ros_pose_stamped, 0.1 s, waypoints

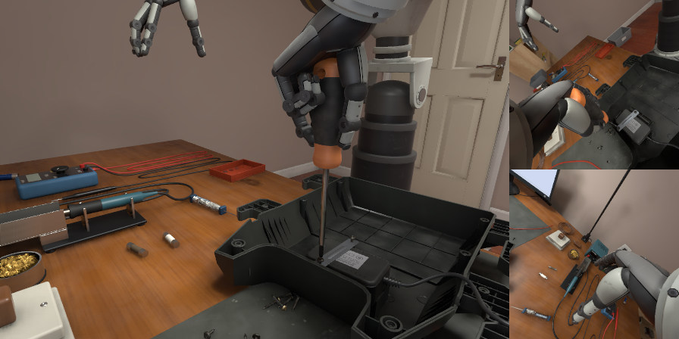R 594 -69 279, 0 0 -100, 100 0 0, 81, tips 13 -10 103, 18 89 104, 3 90 105, -11 90 102, -24 88 86. L 588 240 192, -13 8 -99, 9 99 7, 20, tips 12 -24 104, 20 -55 105, 6 -57 104, -9 -36 47, -18 -35 43. Camera 836 427 254, -61 -73 -30, -77 64 1
right_pose: {position: {x: 0.5941, y: -0.0689, z: 0.2793}, orientation: {x: -0.708, y: -0.706, z: 0.000, w: 0.000}}
right_gripper: {position: 0.0806}
right_thumb: {thumb_x: 0.0125, thumb_y: -0.0103, thumb_z: 0.1033}
right_index: {index_x: 0.0178, index_y: 0.0890, index_z: 0.1043}
right_middle: {middle_x: 0.0033, middle_y: 0.0896, middle_z: 0.1053}
right_ring: {ring_x: -0.0106, ring_y: 0.0899, ring_z: 0.1022}
right_little: {little_x: -0.0237, little_y: 0.0878, little_z: 0.0858}
left_pose: {position: {x: 0.5878, y: 0.2400, z: 0.1921}, orientation: {x: -0.041, y: -0.996, z: -0.039, w: 0.066}}
left_gripper: {position: 0.0196}
left_thumb: {thumb_x: 0.0122, thumb_y: -0.0236, thumb_z: 0.1040}
left_index: {index_x: 0.0201, index_y: -0.0547, index_z: 0.1046}
left_middle: {middle_x: 0.0056, middle_y: -0.0569, middle_z: 0.1044}
left_ring: {ring_x: -0.0088, ring_y: -0.0359, ring_z: 0.0467}
left_little: {little_x: -0.0184, little_y: -0.0353, little_z: 0.0431}

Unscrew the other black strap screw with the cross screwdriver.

right_pose: {position: {x: 0.5936, y: -0.0686, z: 0.2792}, orientation: {x: -0.708, y: -0.706, z: 0.000, w: 0.000}}
left_pose: {position: {x: 0.5847, y: 0.2414, z: 0.1736}, orientation: {x: -0.041, y: -0.996, z: -0.039, w: 0.066}}
left_gripper: {position: 0.0046}
left_thumb: {thumb_x: 0.0136, thumb_y: -0.0435, thumb_z: 0.0971}
left_index: {index_x: 0.0189, index_y: -0.0477, index_z: 0.1020}
left_middle: {middle_x: 0.0050, middle_y: -0.0489, middle_z: 0.1009}
left_ring: {ring_x: -0.0090, ring_y: -0.0361, ring_z: 0.0464}
left_little: {little_x: -0.0178, little_y: -0.0344, little_z: 0.0430}
